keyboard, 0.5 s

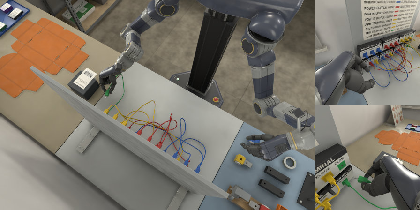R -262 875 440, -14 81 -57, -97 1 25, 3, tips 16 34 124, 16 59 125, 6 45 63, -10 43 56, -22 42 51. L 321 785 170, -50 79 35, 73 16 67, 11, tips 15 -28 124, 15 -65 125, 7 -43 74, -10 -40 66, -21 -39 59. Base. Camera 1056, -2 92 38, 100 3 0

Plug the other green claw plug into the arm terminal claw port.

R> a20 r3 s38 e18 x3
